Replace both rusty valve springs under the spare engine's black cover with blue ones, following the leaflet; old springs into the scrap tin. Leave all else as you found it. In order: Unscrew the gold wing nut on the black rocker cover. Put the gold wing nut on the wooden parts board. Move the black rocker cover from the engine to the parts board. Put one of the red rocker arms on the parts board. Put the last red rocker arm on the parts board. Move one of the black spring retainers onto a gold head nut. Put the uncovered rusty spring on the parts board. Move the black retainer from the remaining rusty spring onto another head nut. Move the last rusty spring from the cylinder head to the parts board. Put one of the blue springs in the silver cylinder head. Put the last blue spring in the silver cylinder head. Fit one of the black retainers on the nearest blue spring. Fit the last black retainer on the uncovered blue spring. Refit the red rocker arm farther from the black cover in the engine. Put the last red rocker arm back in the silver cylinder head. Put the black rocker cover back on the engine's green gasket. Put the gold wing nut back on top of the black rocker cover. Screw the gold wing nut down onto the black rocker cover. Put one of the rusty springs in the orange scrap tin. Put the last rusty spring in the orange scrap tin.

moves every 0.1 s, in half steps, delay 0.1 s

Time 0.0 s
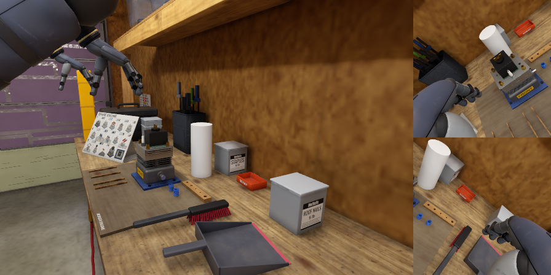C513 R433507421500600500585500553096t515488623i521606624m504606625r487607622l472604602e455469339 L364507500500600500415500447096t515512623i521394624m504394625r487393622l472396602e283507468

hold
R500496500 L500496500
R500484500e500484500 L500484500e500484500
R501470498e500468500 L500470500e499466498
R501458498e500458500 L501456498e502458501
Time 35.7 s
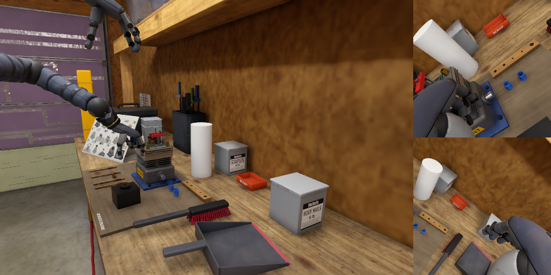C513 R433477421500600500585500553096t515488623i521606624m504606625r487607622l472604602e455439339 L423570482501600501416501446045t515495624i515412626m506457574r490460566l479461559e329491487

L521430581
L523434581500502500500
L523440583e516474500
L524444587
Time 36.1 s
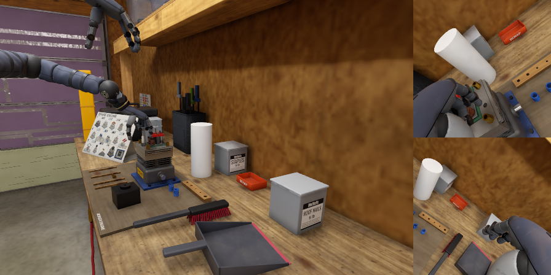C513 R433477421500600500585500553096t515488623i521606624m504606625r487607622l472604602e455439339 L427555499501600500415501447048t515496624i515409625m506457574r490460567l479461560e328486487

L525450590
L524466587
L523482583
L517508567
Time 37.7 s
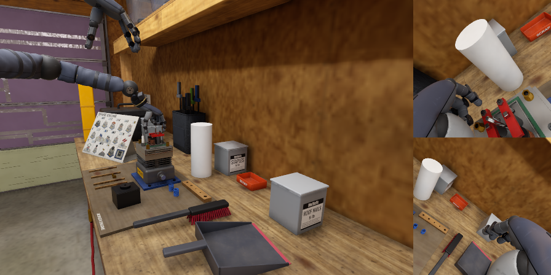C513 R433477421500600500585500553096t515488623i521606624m504606625r487607622l472604602e455438339 L436558530500600500415500447048t515496624i515409625m506457574r490460567l479461560e344488487

hold
hold
hold
hold
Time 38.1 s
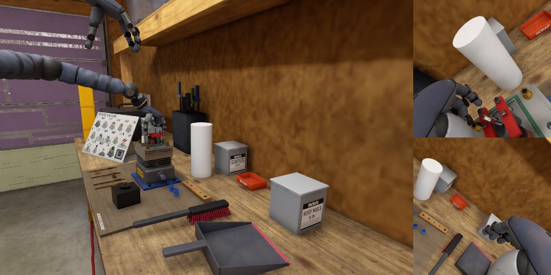C513 R433477421500600500585500553096t515488623i521606624m504606625r487607622l472604602e455439339 L436559530500600500415500447048t515496624i515409625m506457574r490460567l479461560e345488487

Lt500495500i500505500
hold
Lt500495500i500505500
Lt500495500i500505500
Li500505500
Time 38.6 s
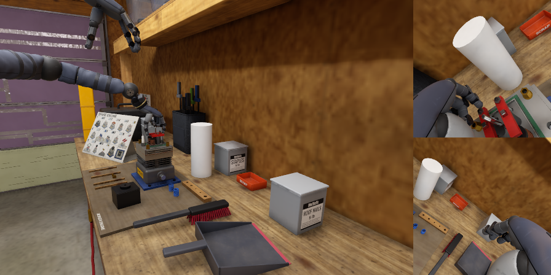C513 R433477421500600500585500553096t515488623i521606624m504606625r487607622l472604602e455439339 L436559530500600500415500447041t515492624i515414625m506457574r490460567l479461560e345488487

Lt500501500i500505500
Lt500499500i500501500r500500499
Lt500494500i500505500m500500499l500500499
Lt501488500i501509500m500500497r500500497l500500497
Lt501487499i501511499r500500497
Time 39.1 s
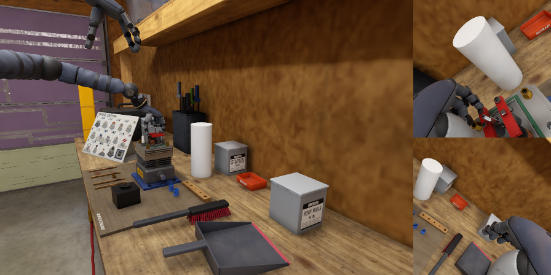C513 R433477421500600500585500553096t515488623i521606624m504606625r487607622l472604602e455439339 L436559530500600500415500447038t515490624i515418625m506457574r490460566l479461559e345488487

L499498498m500500497r500500497l501500497
L501486498t501488499i501512499m500500497r500500497
L500472500m500500497r500500497l501500498
L500458500m501500497r500500497l500500498
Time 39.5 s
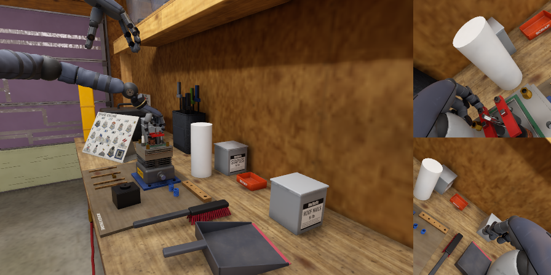C513 R433477421500600500585500553096t515488623i521606624m504606625r487607622l472604602e455439339 L436558529500600500415500447036t515489624i515419625m506457570r490460562l479461556e344488487

L499450498
L492440490t500488499m500500497r500499497l500500498
L486438477
L473452462m500500497l500499498
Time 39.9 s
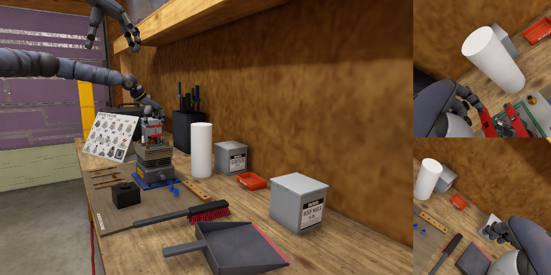C513 R433477421500600500585500553096t515488623i521606624m504606625r487607622l472604602e455439339 L435548529500600500415500447036t515489624i515419625m507457567r490460559l479460554e341484487

L463476446
L454508433m500499498r499499499e435498496
L448534425e435504495
L448554425m500499499r500499499l500499499e440516494
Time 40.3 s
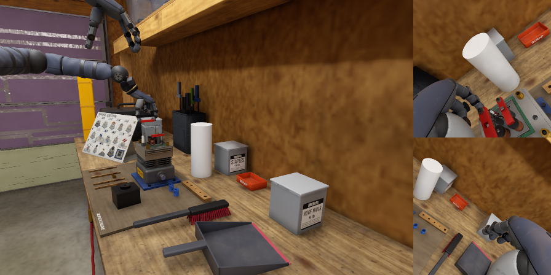C513 R433477421500600500585500553096t515488623i521606624m504606625r487607622l472604602e455439339 L426544516500600501415500447036t515489624i515419625m506456564r490459557l479459552e326482486

L451566428e452520493
L456576434e462520494
L459580439r499498499e470522496
L462586444e481520495
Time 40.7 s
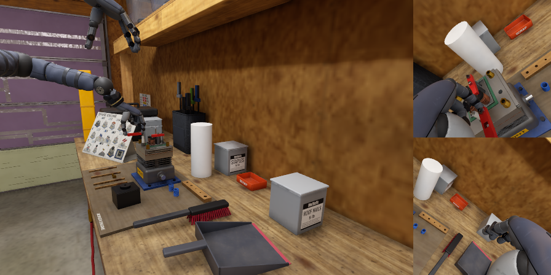C513 R433477421500600500585500553096t515488623i521606624m504606625r487607622l472604602e455439339 L417556503500600501415500447037t515489624i515419625m507455563r490458556l478459551e319486485

L466590449
L470594457
L473598462
L479602469
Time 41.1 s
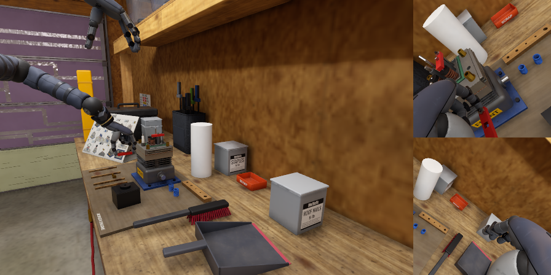C513 R433477421500600500585500553096t515488623i521606624m504606625r487607622l472604602e455439339 L409575492500600500415500447037t515489624i515419625m507455563r489457556l478458551e317491485

L484604477
L490600485
L496594493e537544500
L499576498
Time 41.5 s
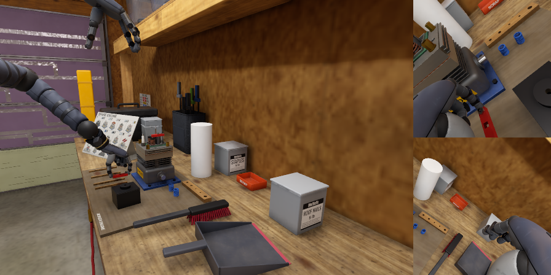C513 R433477421500600500585500553096t515488623i521606624m504606625r487607622l472604602e455439339 L406598487499600500415500447037t515489624i515419625m507455563r489457556l478458551e322500485

L499558498
L501540498
L498528499
L498514499
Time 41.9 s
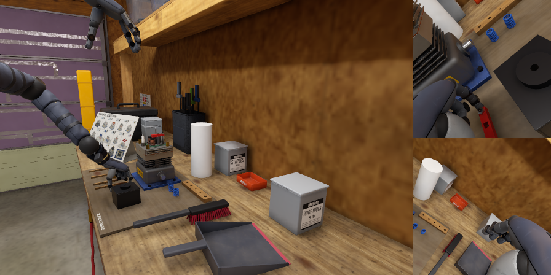C513 R433477421500600500585500553096t515488623i521606624m504606625r487607622l472604602e455439339 L406612486500600500415499447037t515489624i515419625m507455563r489457556l478458551e328508484

L500504500
hold
hold
hold
hold
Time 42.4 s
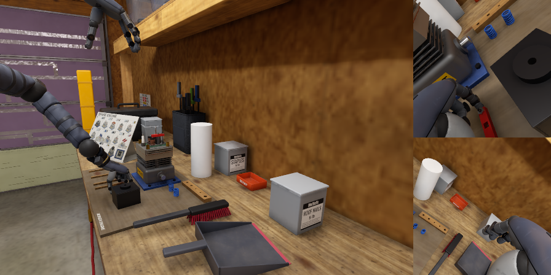C513 R433477421500600500585500553096t515488623i521606624m504606625r487607622l472604602e455439339 L405613487500600500415500447037t515489624i515419625m507455563r489457556l478458551e328509484

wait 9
Lt500493500i500507500
L500498500t500499500i500501500
L500496500t500501500i500499500
L500494500t500503500i500497500
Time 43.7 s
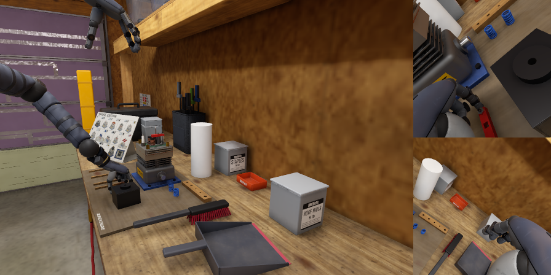C513 R433477421500600500585500553096t515488623i521606624m504606625r487607622l472604602e455439339 L406613487500600500415500447038t515490625i515418626m507455563r489457556l478458551e328509484

L500484500t500504500i500497500
L500470500t500507500i500493500m500501502r500501502l500501501
L500452500502500501500t500505500m500501506r500502504l500501504
L500434500m500502507r501503505l500501503e482460505
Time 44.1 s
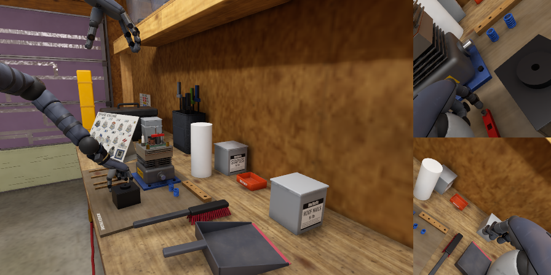C513 R433477421500600500585500553096t515488623i521606624m504606625r487607622l472604602e455439339 L406610487500600500415500447045t515494625i515413626m507456563r490457556l478459551e327507485

L505414504503502503500m500500506r500501506l501501505
L511400507505502504500m500500505r500500504
L515396512507500504500m500499504r500499503l500500503
L520396518509500507500r500500502l500500502
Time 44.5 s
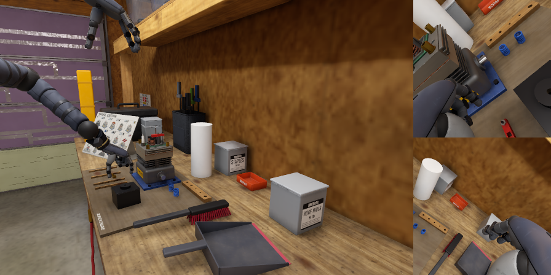C513 R433477421500600500585500553096t515488623i521606624m504606625r487607622l472604602e455439339 L407592488499600503415500448049t515497625i515410626m507457572r490459563l478460557e321497485

L528398526509500507500
L535402532509500507500r500501501e511464505
L543410539511500507500r500501501l501500501
L550416545512500508500
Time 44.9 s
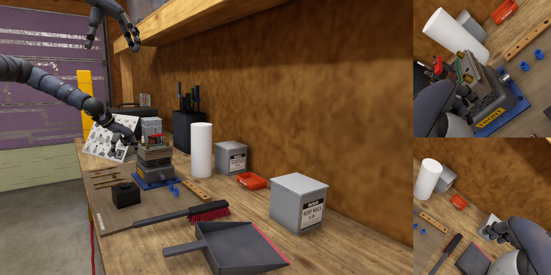C513 R433477421500600500585500553096t515488623i521606624m504606625r487607622l472604602e455439339 L412570493495599510415500447049t515497624i515410626m507456574r490459565l478460558e320490486

L558426553512500510500
L564436561514500510500
L569452567516500511500e578474503
L572468570518500511500e585480499
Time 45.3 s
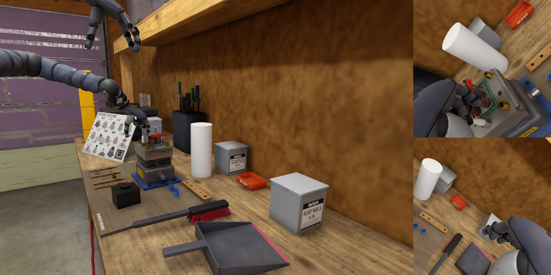C513 R433477421500600500585500553096t515488623i521606624m504606625r487607622l472604602e455439339 L424554505488598519415500448049t515497624i515410626m507456574r490460566l479460559e331484487

L569490565520500510500e586492495
L560512554520500510500e581506491
L538530535516500509500e565510491
L519540520511500505500
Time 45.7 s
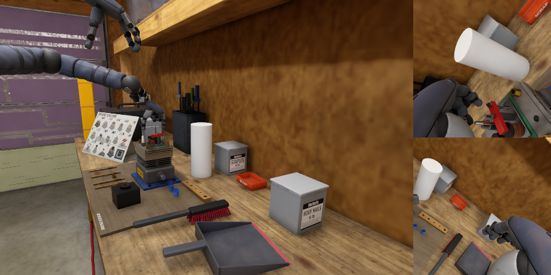C513 R433477421500600500585500553096t515488623i521606624m504606625r487607622l472604602e455439339 L438551519480593531415499447049t515497624i515410626m507456574r490460566l479460559e349482486

L506538508508500502500
L499530502
L498518499
hold
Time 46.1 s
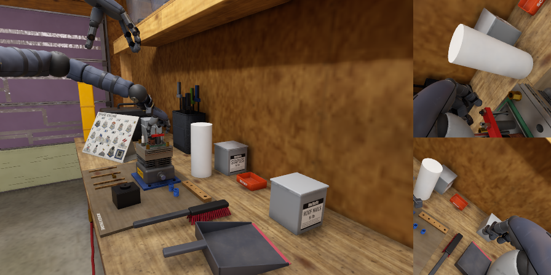C513 R433477421500600500585500553096t515488623i521606624m504606625r487607622l472604602e455439339 L441558522478590536415500447049t515497624i515410626m507456574r490460566l479460559e355485485

hold
hold
Lt500497500i500503500
Lt500496500i500504500
Lt500496500i500504500
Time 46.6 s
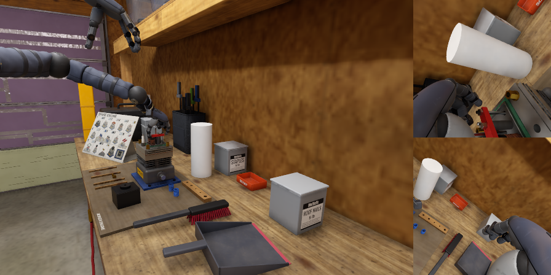C513 R433477421500600500585500553096t515488623i521606624m504606625r487607622l472604602e455439339 L441559522478590536415500447048t515496624i515410626m507456574r490460566l479460559e355486485

Lt500496500i500504500
Lt500496500i500504500
Lt500496500i500504500
Lt500497500i500504500
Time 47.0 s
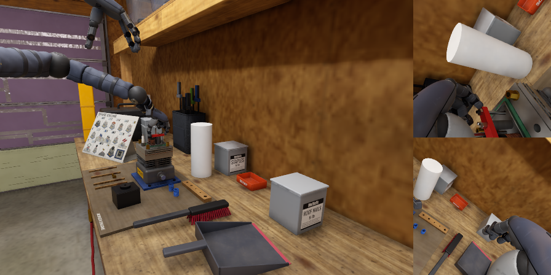C513 R433477421500600500585500553096t515488623i521606624m504606625r487607622l472604602e455439339 L441559522478590536415500447040t515491624i515416626m507456574r490460566l479460559e355486485

Lt500501500i500505500
Lt500497500i500503500
Lt501492500i501507500m500500498r500499498l500500498
L498498499t501487499i501510499m500500497r500500497
L500486500m500500497r500500497l501500497
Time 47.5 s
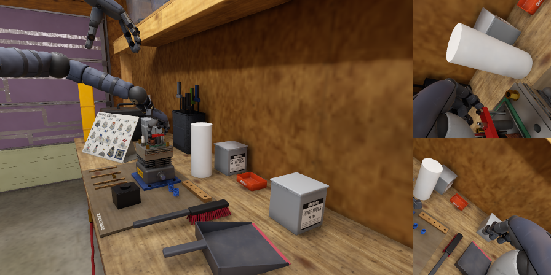C513 R433477421500600500585500553096t515488623i521606624m504606625r487607622l472604602e455439339 L441559522478590536415500447037t515490625i515419626m507456573r490460565l479460558e355486485

L500472500t501487499i501512499m500500497r500500497
L501460498t500488499m500500497r500500497l501500498
L497454497m500500497r500500497l500500498
L488448490m500500497r500500497l500500498
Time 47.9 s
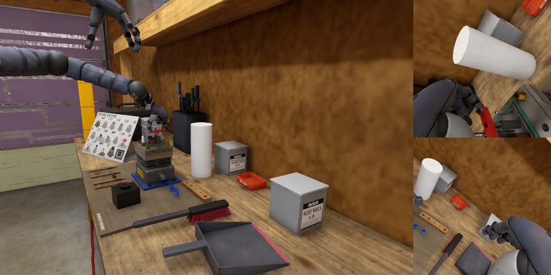C513 R433477421500600500585500553096t515488623i521606624m504606625r487607622l472604602e455439339 L441553522478590536415500448037t515489624i515419626m507456569r490460561l479460555e354484485

L476444483
L455458469m500500497r500499497l500499498e451474505
L436478460
L424504452m500500497l500499498
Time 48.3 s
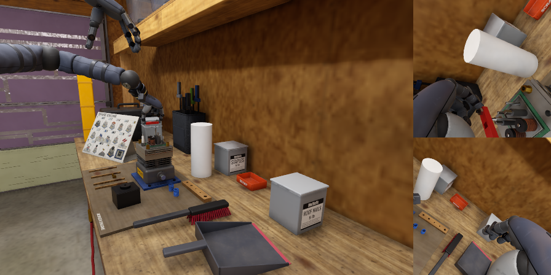C513 R433477421500600500585500553096t515488623i521606624m504606625r487607622l472604602e455439339 L434543517478590537415501448036t515489624i515419626m507456565r490460558l479460553e347479486

L419528449
L423550450m500499498r499499499l500499499
L430564454
L439574458e461524498
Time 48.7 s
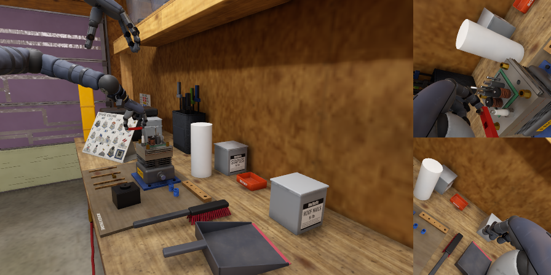C513 R433477421500600500585500553096t515488623i521606624m504606625r487607622l472604602e455439339 L417550506478590537415501448037t515489624i515419626m507455563r490459556l478459551e331482487

L446582462t501488499r500498499e473522499
L455588469e485526500
L459594474e496528499
L468600479498502501500e508534500
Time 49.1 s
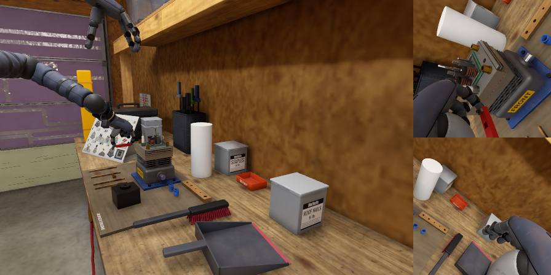C513 R433477421500600500585500553096t515488623i521606624m504606625r487607622l472604602e455439339 L406569499478590537415501447037t515489624i515419626m507455562r490457556l478458551e325487486

L476602483e515542500
L483602487500500500500e519550499
L488602490e530550498
L493598494
